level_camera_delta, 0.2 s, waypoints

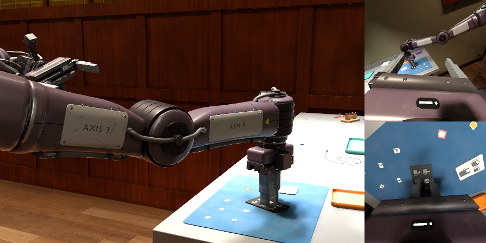R 196 325 867, 0 100 0, 76 0 65, 22. L -253 60 951, 78 7 -62, -59 38 -71, 110. Camera 340, 0 17 99, 100 0 0

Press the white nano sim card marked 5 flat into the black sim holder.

R499501499 L500500500
